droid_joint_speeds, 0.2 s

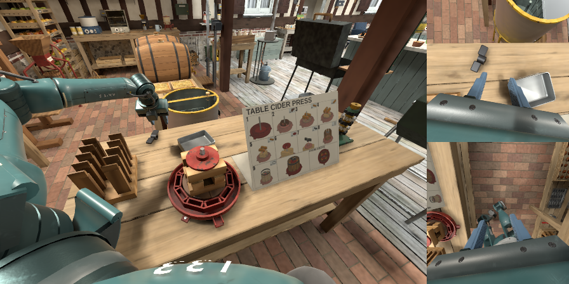R joints 134 63 -95 123 -53 108 -88, 297 -249 369, -1 -1 -100, -46 -89 1, 52. L joints 108 73 -120 88 -105 60 -127, 520 528 142, 37 24 -90, 55 -83 0, 47. Torso joints 394. Base. Head 29 40. Camera 104 41 531, 67 37 -64, 48 -88 0

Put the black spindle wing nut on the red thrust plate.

[0.00, 0.00, 0.00, 0.00, 0.00, 0.00, 0.00, 0.53, 0.00, 0.00, 0.00, 0.00, 0.00, 0.00, 0.00, 0.55, 0.000, 0.000, 0.000, 0.00, 0.00, 0.00]
